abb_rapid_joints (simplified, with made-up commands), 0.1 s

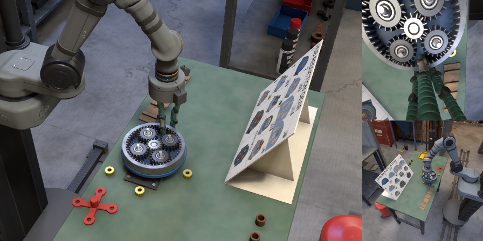R joints -1 -19 18 130 -11 37 74, 478 94 56, 0 -1 -100, -88 -47 0, 24. Torso joints 752. Base. Camera 858 -919 1135, -22 68 -70, 94 34 3
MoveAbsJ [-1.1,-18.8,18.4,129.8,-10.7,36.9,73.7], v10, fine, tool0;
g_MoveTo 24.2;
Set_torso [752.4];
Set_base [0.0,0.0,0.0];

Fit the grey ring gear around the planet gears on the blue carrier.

MoveAbsJ [-1.2,-18.8,18.4,129.7,-10.8,37.0,73.8], v10, fine, tool0;
g_MoveTo 0.0;
Set_base [0.0,0.1,0.0];
